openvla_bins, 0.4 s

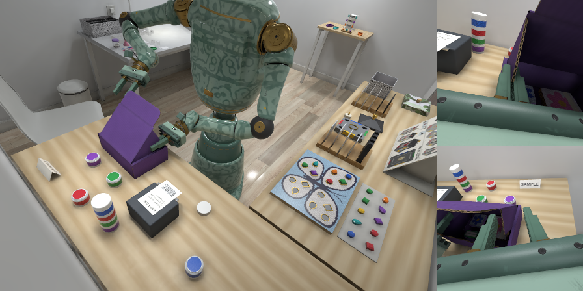R -389 -211 934, -40 83 -39, -92 -35 19, 43. L -246 5 862, -66 51 -55, -75 -49 44, 2. Base. Camera 1496, 10 -74 -66

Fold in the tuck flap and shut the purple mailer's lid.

119 120 88 155 98 90 170 128 128 128 128 128 128 0 128 128 128
